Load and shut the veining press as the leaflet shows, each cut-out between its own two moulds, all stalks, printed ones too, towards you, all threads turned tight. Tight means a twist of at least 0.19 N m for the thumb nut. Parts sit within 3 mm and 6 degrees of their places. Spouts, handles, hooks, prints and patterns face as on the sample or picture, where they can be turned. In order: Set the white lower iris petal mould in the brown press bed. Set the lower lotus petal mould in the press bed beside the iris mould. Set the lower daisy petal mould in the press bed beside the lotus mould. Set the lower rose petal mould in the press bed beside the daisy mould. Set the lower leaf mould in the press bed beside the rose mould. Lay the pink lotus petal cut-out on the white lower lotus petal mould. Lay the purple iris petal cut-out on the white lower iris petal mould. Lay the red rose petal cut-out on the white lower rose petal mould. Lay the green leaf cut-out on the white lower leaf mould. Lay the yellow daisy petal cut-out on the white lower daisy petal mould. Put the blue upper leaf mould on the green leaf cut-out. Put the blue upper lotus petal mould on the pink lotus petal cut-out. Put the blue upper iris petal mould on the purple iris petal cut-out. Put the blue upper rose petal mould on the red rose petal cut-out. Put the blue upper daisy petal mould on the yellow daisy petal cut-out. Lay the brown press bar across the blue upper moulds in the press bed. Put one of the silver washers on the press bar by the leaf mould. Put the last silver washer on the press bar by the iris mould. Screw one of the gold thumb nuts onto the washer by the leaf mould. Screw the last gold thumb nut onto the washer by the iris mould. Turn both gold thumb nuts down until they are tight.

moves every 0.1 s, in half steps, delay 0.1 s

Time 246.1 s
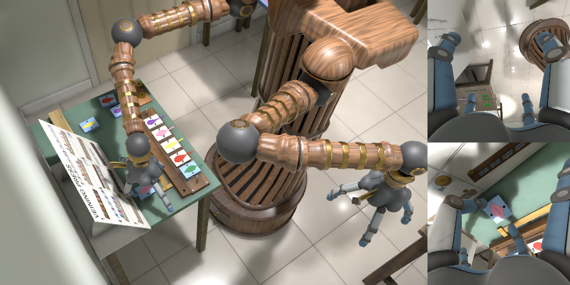C556 R450837421498600503571500571075t500452679i644500659m500547679r354500657e435736517 L625761368500600500405500532195t500610679i610500679m500390679r390500679e524696381

R499524502506500507500
R500520502e510506481
R502514501
hold
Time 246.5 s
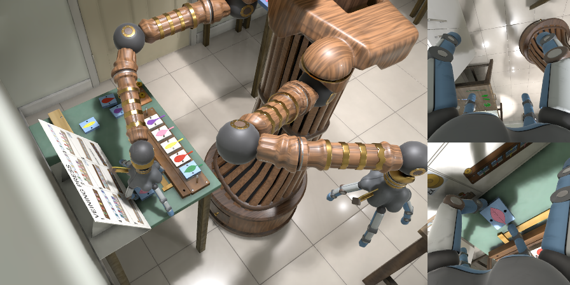C556 R450842420495600506571500571075t500452679i644500659m500547679r354500657e437738514 L626761367500600500405500532195t500610679i610500679m500390679r390500679e524696381

hold
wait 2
Rt500505500i502500498m500496500
hold
Rt500505500m500496500
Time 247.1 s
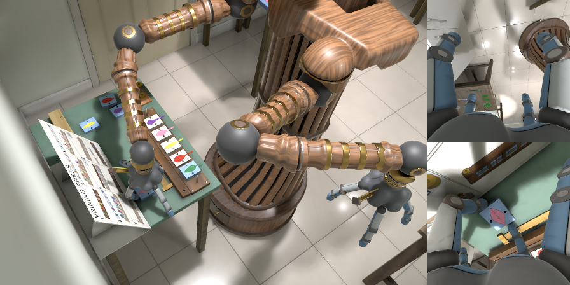C556 R450842420495600505571500571071t500455679i644500660m500545679r354500657e437738514 L626761367500600500405500532195t500610679i610500679m500390679r390500679e524696381

Rt500505500m500496500
Rt500502500m500495500
Rt500502499i502500498m500497499r501500502
R501492504i500500499r503500503
R500480502i499500501r505500505
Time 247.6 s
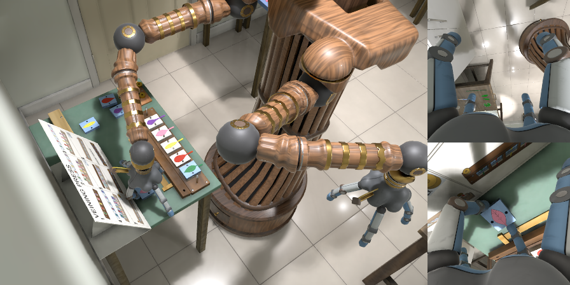C556 R450842421495600505571500571066t500458679i642500661m500543679r354500658e437738514 L626761367500600500405500532195t500610679i610500679m500390679r390500679e524696381

R500470502r506500505
R501468504
R501476504i500500499r502500501
R500488502r502500502
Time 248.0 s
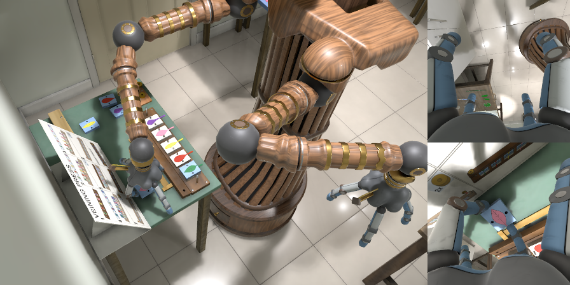C556 R450836421495600505571500571066t500458679i641500662m500543679r361500663e436735515 L626761367500600500405500532195t500610679i610500679m500390679r390500679e524696381

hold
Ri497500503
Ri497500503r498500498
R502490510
